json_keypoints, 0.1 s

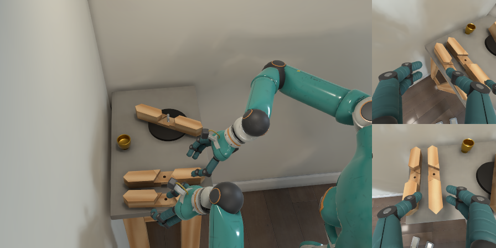R 548 -64 92, 64 20 -74, 30 -95 0, 47, tips 0 -33 145, 12 32 146, -12 32 146. L 588 108 134, 66 -17 -73, -25 -97 1, 47, tips 0 33 146, 12 -31 147, -12 -31 147. Base. Camera 417 574 1047, 15 -62 -77, -97 -24 0
{"right": {"points": [471.4, -88.3, 180.9, 537.7, -32.1, 91.5, 558.0, -96.4, 91.6], "thumb": [0.0, -32.7, 145.0], "index": [11.5, 31.7, 146.2], "middle": [-11.5, 31.9, 146.0]}, "left": {"points": [507.9, 129.3, 221.2, 579.3, 76.0, 134.1, 595.8, 140.8, 133.5], "thumb": [0.0, 32.7, 145.7], "index": [11.5, -31.3, 146.6], "middle": [-11.5, -31.3, 146.6]}, "base": [0.0, 0.0, 0.000]}

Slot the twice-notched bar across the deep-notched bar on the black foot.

{"right": {"points": [476.6, -87.4, 172.5, 543.0, -30.9, 83.3, 563.4, -95.6, 83.3], "thumb": [0.0, -32.1, 145.0], "index": [11.5, 31.2, 146.2], "middle": [-11.5, 32.2, 146.0]}, "left": {"points": [508.0, 129.7, 221.2, 579.2, 76.0, 134.1, 595.8, 141.0, 133.5], "thumb": [0.0, 32.3, 146.0], "index": [11.5, -31.8, 146.9], "middle": [-11.5, -31.8, 146.9]}}
